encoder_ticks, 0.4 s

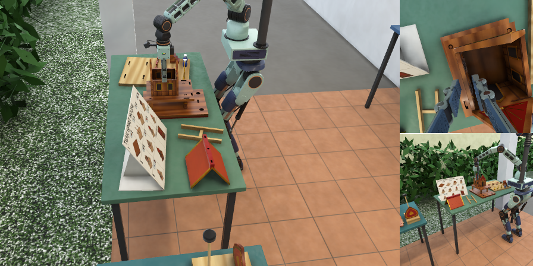R joints -50 45 -19 76 15 62 31, 494 369 963, 0 0 -100, -3 -100 0, 26. Torso joints 374. Base. Camera 590 1979 1903, -14 -76 -63, -99 15 4
1475,2557,1827,2917,2224,2748,2397,26,374,0,0,2048

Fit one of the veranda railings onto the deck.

1568,2454,1858,3001,2173,2758,2145,26,373,0,0,2048
